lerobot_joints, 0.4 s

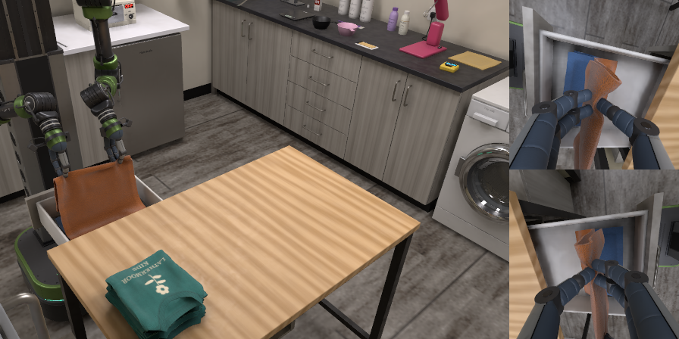R joints -29 -17 130 -22 -68 -153, 412 -96 927, 16 0 -99, -99 -2 -16, 0, tips 0 -7 146, 12 5 147, -12 6 147. L joints -31 -18 127 -30 -70 -140, 405 98 904, 15 0 -99, 98 14 15, 4, tips 0 11 145, 12 -11 147, -12 -8 146. Torso joints 667. Base. Camera 1804 -473 1851, -63 55 -56, 63 77 5
{"right_j1.pos": -28.6, "right_j2.pos": -17.1, "right_j3.pos": 129.7, "right_j4.pos": -22.0, "right_j5.pos": -68.4, "right_j6.pos": -152.7, "right_grip.pos": 0, "right_thumb_x.pos": 0.0, "right_thumb_y.pos": -7.3, "right_thumb_z.pos": 145.8, "right_index_x.pos": 11.5, "right_index_y.pos": 5.3, "right_index_z.pos": 147.3, "right_middle_x.pos": -11.5, "right_middle_y.pos": 5.9, "right_middle_z.pos": 147.4, "left_j1.pos": -31.2, "left_j2.pos": -17.8, "left_j3.pos": 126.6, "left_j4.pos": -29.7, "left_j5.pos": -69.5, "left_j6.pos": -140.1, "left_grip.pos": 3, "left_thumb_x.pos": 0.0, "left_thumb_y.pos": 11.1, "left_thumb_z.pos": 144.5, "left_index_x.pos": 11.5, "left_index_y.pos": -11.3, "left_index_z.pos": 146.5, "left_middle_x.pos": -11.5, "left_middle_y.pos": -7.7, "left_middle_z.pos": 146.1, "t1.pos": 666.9, "forward.pos": 0.0, "left.pos": 0.0, "turn_left.pos": 0.0}

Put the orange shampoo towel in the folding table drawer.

{"right_j1.pos": -31.3, "right_j2.pos": -21.5, "right_j3.pos": 128.9, "right_j4.pos": -24.7, "right_j5.pos": -65.1, "right_j6.pos": -148.0, "right_grip.pos": 0, "right_thumb_x.pos": 0.0, "right_thumb_y.pos": 15.6, "right_thumb_z.pos": 132.9, "right_index_x.pos": 11.5, "right_index_y.pos": -13.3, "right_index_z.pos": 137.5, "right_middle_x.pos": -11.5, "right_middle_y.pos": -13.1, "right_middle_z.pos": 137.2, "left_j1.pos": -34.2, "left_j2.pos": -21.7, "left_j3.pos": 125.2, "left_j4.pos": -32.2, "left_j5.pos": -67.0, "left_j6.pos": -134.6, "left_grip.pos": 0, "left_thumb_x.pos": 0.0, "left_thumb_y.pos": -8.9, "left_thumb_z.pos": 134.4, "left_index_x.pos": 11.5, "left_index_y.pos": 4.9, "left_index_z.pos": 139.6, "left_middle_x.pos": -11.5, "left_middle_y.pos": 8.4, "left_middle_z.pos": 138.6, "t1.pos": 666.9, "forward.pos": 0.0, "left.pos": -0.1, "turn_left.pos": 0.0}
